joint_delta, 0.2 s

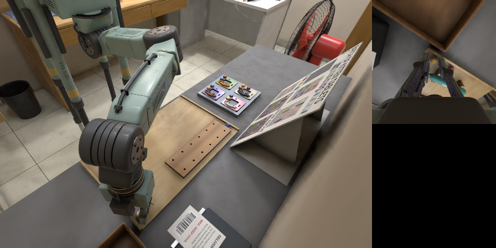R joints -11 105 93 67 -105 -93 -3, 803 -247 41, 0 0 -100, -80 -60 0, 21. Torso joints 570. Base. Camera 996 -302 520, -48 50 -72, 70 72 3

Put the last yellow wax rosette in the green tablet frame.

R500505514503490512501500
